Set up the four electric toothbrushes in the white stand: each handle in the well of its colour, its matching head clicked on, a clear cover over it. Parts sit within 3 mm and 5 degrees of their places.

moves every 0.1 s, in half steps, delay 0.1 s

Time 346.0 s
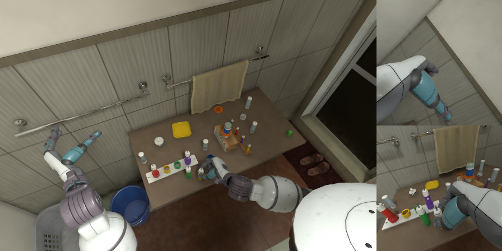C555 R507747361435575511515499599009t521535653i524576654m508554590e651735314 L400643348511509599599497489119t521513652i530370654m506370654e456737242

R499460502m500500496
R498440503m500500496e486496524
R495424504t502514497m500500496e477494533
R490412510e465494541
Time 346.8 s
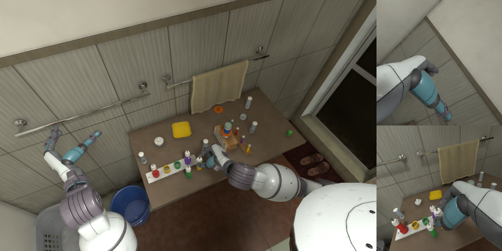C555 R503719365434575511515499599009t521536653i524576655m509554581e636733328 L400643348511509599599497489119t521513652i530370654m506370654e456737242

R453456531e432494539
R446474529m500502498e435494528
R440492527e438498520
R433510524e436502512
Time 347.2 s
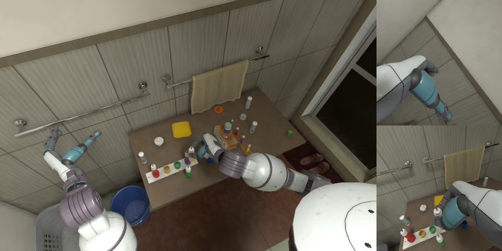C555 R492711371435575511515499599010t522536653i524576655m509556579e622732335 L400643348511509599599497489119t521513652i530370654m506370654e456737242

R424528519e437506503
R420544511e438508494
R418558502e442510485
R424566494e450514478
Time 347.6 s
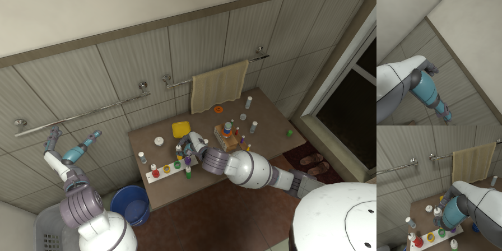C555 R476717374435575511515499599010t522536653i524576655m509556578e609733334 L400643348511509599599497489119t521513652i530370654m506370654e456737242

R435566489e459514475
R450564485e471514475
R465556488e483512479
R480544491e494508484
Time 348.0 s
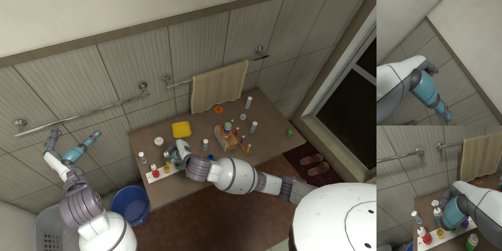C555 R463731372435575511515499599010t522536653i524576655m509556578e602736330 L400643348511509599599497489119t521513652i530370654m506370654e456737242

R493530495
R499516497
hold
hold
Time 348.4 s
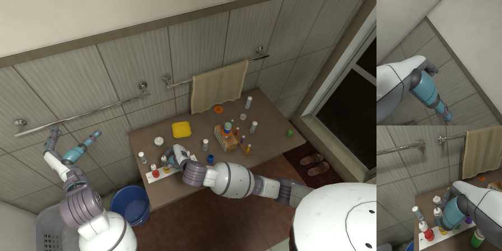C555 R461736371435575511515499599010t522536653i524576655m509556578e602737328 L400643348511509599599497489119t521513652i530370654m506370654e456737242

hold
R500502500497500501500
R502506501496500499500
R502510501
R500512500
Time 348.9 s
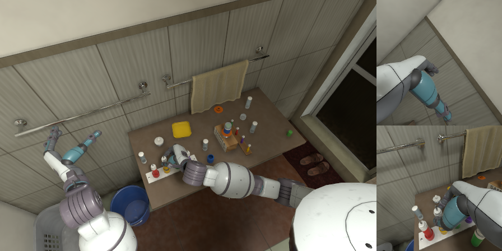C555 R461737371435575510515501599010t522536653i524576655m509556578e602737328 L400643348511509599599497489119t521513652i530370654m506370654e456737242

R500514500
R500516500
R500522500
R500524500
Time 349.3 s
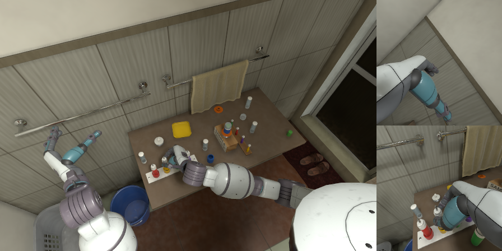C555 R461740371435575509515501599010t522536653i524576655m509556578e603738326 L400643348511509599599497489119t521513652i530370654m506370654e456737242

R500524500e506502499
R500520500
R500514500
R501508498
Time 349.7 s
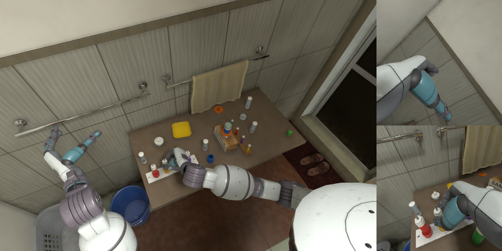C555 R461745371435575509515501599010t522536653i524576655m509556578e604738326 L400643348511509599599497489119t521513652i530370654m506370654e456737242

R501504498
hold
hold
Rt501507498i500493498
R499498502t499500500i500499500
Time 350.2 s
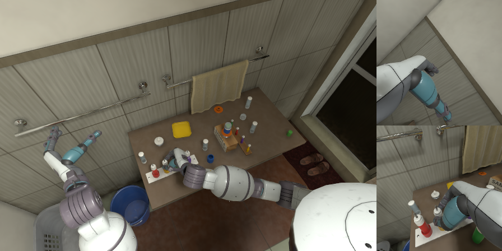C555 R461746371435575509515501599010t522536653i524576655m509556578e604738325 L400643348511509599599497489119t521513652i530370654m506370654e456737242

Rt500499500i500501500
R502498501
R506494499t501500500i500501500
R511486498t501499500i500501500
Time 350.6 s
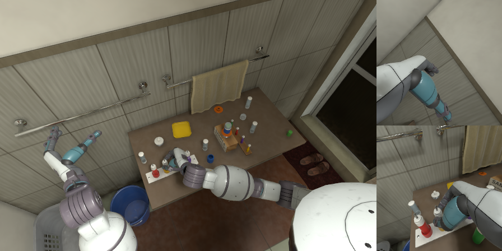C555 R461746372435575509515501599013t521534653i524578655m509556578e604738326 L400643348511509599599497489119t521513652i530370654m506370654e456737242

R524472497t501495500i500505500m500500501
R536462493498500499500t500491500i499511500m500500502e525494510
R551454489499500494500i498511500m500498509e531492514
R563452485500500490500t499496500m500499510e535490516
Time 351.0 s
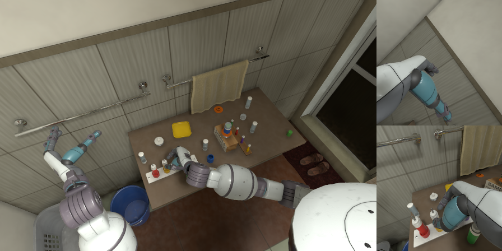C555 R467739370435576509515501599022t522528653i523586655m509556580e609737327 L400643348511509599599497489119t521513652i530370654m506370654e456737242

R577456480499500484500m500498509e540490515
R585462475497500479500m500500503e539488517
R581472473499500477500m500500503e535488516
R573484475499500477500m500500503e530490513
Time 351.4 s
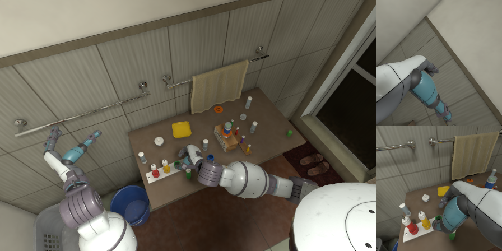C555 R484731366444582509516500599026t521525653i522591655m509554589e618735330 L400643348511509599599497489119t521513652i530370654m506370654e456737242

R558496479496498481500m500500503e522492510
R543506486497500483500e517494507
R526516491497500486500
R509520494498500492500
